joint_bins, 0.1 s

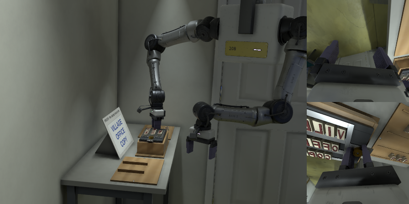R joints -32 78 -40 109 33 -33 84, 122 -485 94, 0 0 -100, -53 -85 0, 24. L joints 21 -1 -42 80 14 -96 41, 449 -2 139, 0 0 -100, 0 -100 0, 94. Torso joints 596. Base. Camera 1644 666 612, -78 -60 -19, -62 79 3

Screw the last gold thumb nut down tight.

128 128 128 128 128 128 128 97 128 128 128 128 128 128 128 255 128 128 128 128
